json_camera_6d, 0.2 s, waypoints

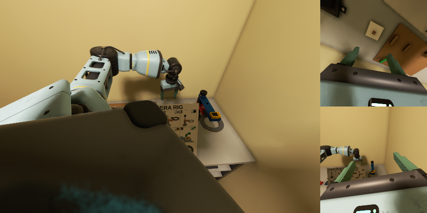R 298 -1 44, -2 -63 77, 98 -17 -12, 110. L 55 -63 694, -6 67 74, -94 21 -27, 81. Base. Head 57 43. Camera 1400, 0 -73 -69
{"right": {"position": [0.298, -0.001, 0.044], "rotation": [-0.202, -0.755, -0.624, 0.979, -0.166, -0.116], "gripper": 0.110}, "left": {"position": [0.055, -0.063, 0.694], "rotation": [0.341, 0.711, -0.615, -0.938, 0.214, -0.272], "gripper": 0.081}, "base": [0.000, 0.000, 0.000], "head": [1.002, 0.756]}

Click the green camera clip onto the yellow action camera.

{"right": {"position": [0.298, -0.001, 0.043], "rotation": [-0.199, -0.757, -0.623, 0.980, -0.163, -0.115], "gripper": 0.110}, "left": {"position": [-0.020, -0.063, 0.756], "rotation": [0.733, 0.598, -0.324, -0.650, 0.475, -0.594], "gripper": 0.081}, "base": [-0.001, 0.000, 0.000], "head": [1.000, 0.755]}
